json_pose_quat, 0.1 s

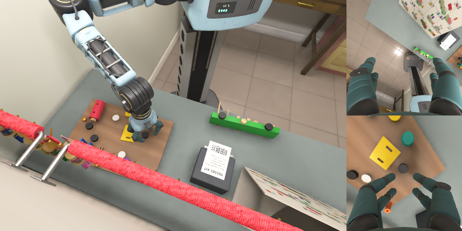R 393 -377 853, 2 2 -100, -31 95 1, 34, tips 18 -25 131, 19 25 131, -19 26 131, -19 -25 131. L 539 205 1262, 0 0 -100, 0 -100 0, 112, tips 19 66 131, 19 -66 131, -19 -66 131, -19 66 131. Base. Camera 694 -369 1463, -49 14 -86, 23 97 3
{"right": {"position": [0.393, -0.377, 0.853], "rotation": [0.009, -0.157, 0.988, 0.007], "gripper": 0.034, "thumb": [0.018, -0.025, 0.131], "index": [0.019, 0.025, 0.131], "middle": [-0.019, 0.026, 0.131], "ring": [-0.019, -0.025, 0.131]}, "left": {"position": [0.539, 0.205, 1.262], "rotation": [0.000, -1.000, 0.000, 0.001], "gripper": 0.112, "thumb": [0.019, 0.066, 0.131], "index": [0.019, -0.066, 0.131], "middle": [-0.019, -0.066, 0.131], "ring": [-0.019, 0.066, 0.131]}, "base": [0.000, 0.000, 0.000]}

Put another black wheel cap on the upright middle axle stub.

{"right": {"position": [0.393, -0.380, 0.848], "rotation": [0.009, -0.159, 0.987, 0.002], "gripper": 0.035, "index": [0.019, 0.026, 0.132]}, "left": {"rotation": [0.000, -1.000, 0.000, 0.000]}}
